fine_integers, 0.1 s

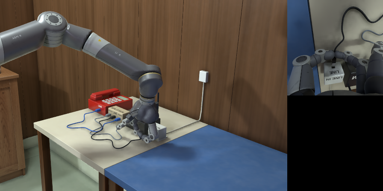R 691 -208 807, 9 18 -98, 8 98 19, 0, tips 0 -13 158, 30 113 167, 0 7 160, -30 112 167. Base. Camera -274 -1014 1409, 73 61 -31, 65 -76 3
69116,-20770,80660,1339,30462,2892,0,0,-1348,15760,3034,11316,16657,0,733,16042,-3034,11216,16728,0,0,0

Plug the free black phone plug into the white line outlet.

69960,-20758,80547,1541,30165,2674,0,0,-1091,15565,3034,11806,16238,0,248,15695,-3034,11761,16240,-8,0,2
